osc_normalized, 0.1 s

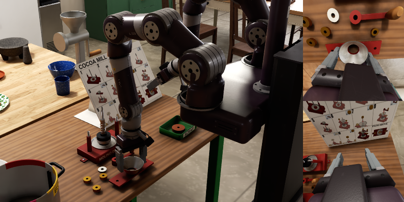R 509 -167 1046, 71 3 -70, 4 -100 0, 70. L 328 192 914, 0 0 -100, -27 -96 0, 84. Base. Camera -499 1088 1786, 57 -69 -45, -77 -64 0

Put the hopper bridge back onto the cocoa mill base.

[0.000, 0.000, 0.000, 0.000, 0.000, 0.000, -0.49, 0.019, -0.010, 0.104, 0.000, 0.000, 0.000, -0.51, 0.000, 0.000, 0.000]
